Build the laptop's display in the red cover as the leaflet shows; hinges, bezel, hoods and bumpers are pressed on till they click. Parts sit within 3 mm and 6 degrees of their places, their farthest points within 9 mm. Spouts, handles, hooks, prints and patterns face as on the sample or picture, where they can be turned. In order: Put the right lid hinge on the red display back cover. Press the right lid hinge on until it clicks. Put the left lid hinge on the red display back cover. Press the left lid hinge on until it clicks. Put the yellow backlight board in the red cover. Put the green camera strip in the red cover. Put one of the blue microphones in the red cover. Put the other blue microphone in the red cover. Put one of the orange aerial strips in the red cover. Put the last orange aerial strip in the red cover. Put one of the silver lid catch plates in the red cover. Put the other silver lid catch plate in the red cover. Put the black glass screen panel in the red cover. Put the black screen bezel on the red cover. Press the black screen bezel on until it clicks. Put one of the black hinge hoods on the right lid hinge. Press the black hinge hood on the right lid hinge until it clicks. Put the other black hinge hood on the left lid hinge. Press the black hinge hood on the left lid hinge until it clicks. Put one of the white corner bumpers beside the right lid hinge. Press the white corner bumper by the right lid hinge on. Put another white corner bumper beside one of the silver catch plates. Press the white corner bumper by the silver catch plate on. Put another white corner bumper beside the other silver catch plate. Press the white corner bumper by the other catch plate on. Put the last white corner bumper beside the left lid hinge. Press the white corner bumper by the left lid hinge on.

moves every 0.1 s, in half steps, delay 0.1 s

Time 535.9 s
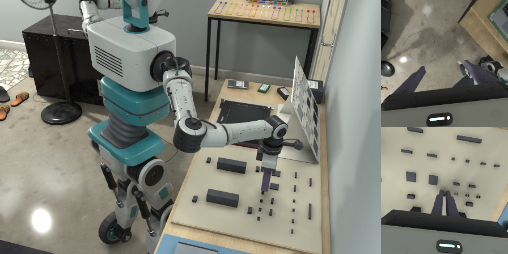C535 R569737502500600500473500404010e501659472 L452714730500600500557500418128e380640707

R491462573e525498505
R488488594e540498506
R488500603e555500512
R487502605e563496515
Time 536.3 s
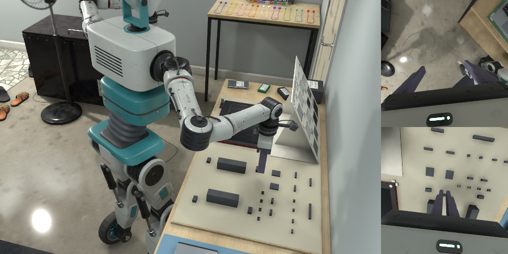C535 R567731519500600500473500404010e505657473 L452714730500600500557500418128e380639707

R489500606e574492523
R487500605e577492527
R488500603e582490537
R488502603e588488547
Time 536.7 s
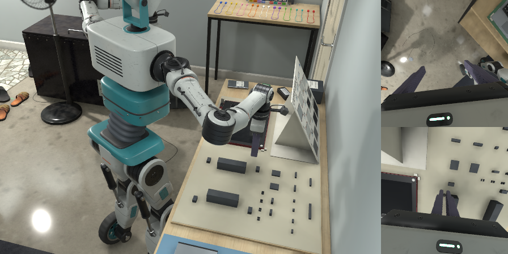C535 R564731542500600499473499404010e521656478 L452714730500600500557500418128e380640707

R489500606e591482555
R487500605
R487498605
R488500603
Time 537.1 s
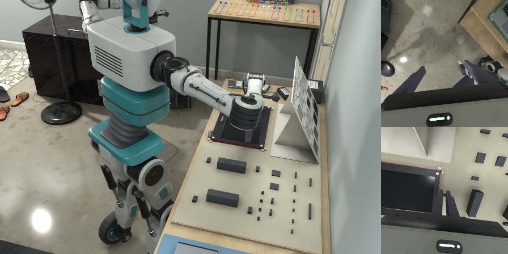C535 R561731565500600499473499404010e542652491 L452714730500600500557500418128e380640707

R488500603
R488500603
R487500605e555478606
R487500605
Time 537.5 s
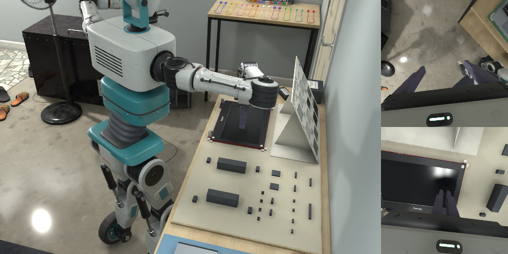C535 R558731588500600499473499404010e559647512 L452714730500600500557500418128e380640707

R488498603
R488500603
R488500603
R487500605
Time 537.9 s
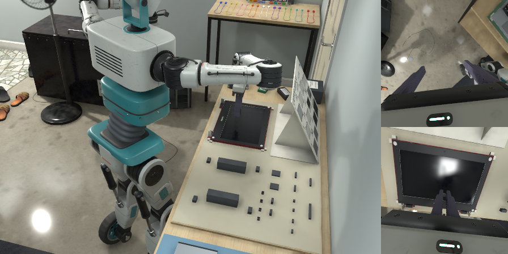C535 R555731611500600499473499404010e567644537 L452714730500600500557500418128e380640707

R488500603e500496603
R488500603
R490498604
R488502603
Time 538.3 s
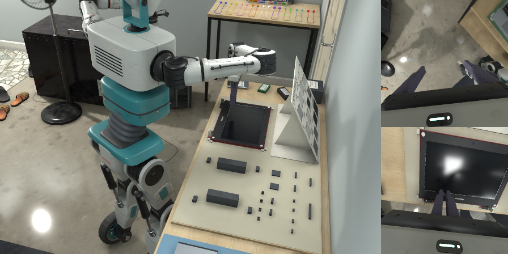C535 R552731635500600499473499404010e566644561 L452714730500600500557500418128e380639707

R490510595
R491520582
R494530552
R500534521
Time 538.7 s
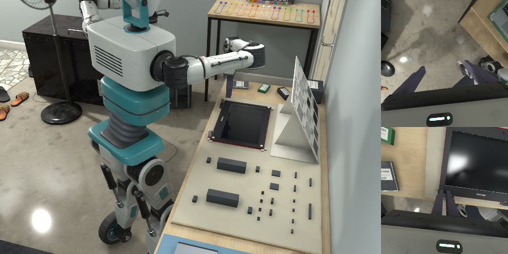C535 R549734654500600499473499404010e560648581 L452714730500600500557500418128e380639707

R503526504
R500514500
R501508498
hold
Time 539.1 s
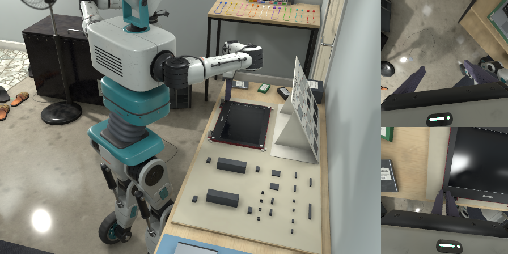C535 R549739656500600500473500404010e559651584 L452714730500600500557500418128e380639707

R503502499
hold
hold
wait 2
R498508499
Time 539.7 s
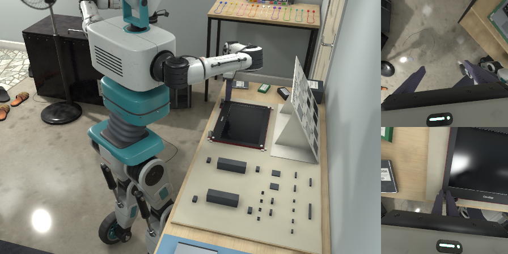C535 R549739655500600500473500404010e559651584 L452714730500600500557500418128e380639707

R498514499
R498514499
R500510500
R500506500
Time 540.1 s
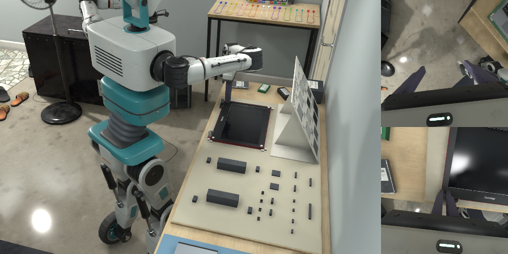C535 R549742655500600500473500404010e559652584 L452714730500600500557500418128e380639707

hold
hold
R500502500500498500504
hold
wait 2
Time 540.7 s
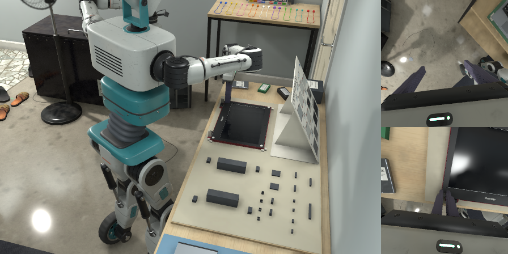C535 R549742655500600500474500403010e559653584 L452714730500600500557500418128e380639707

hold
hold
R500496500
R500490500
R500488500
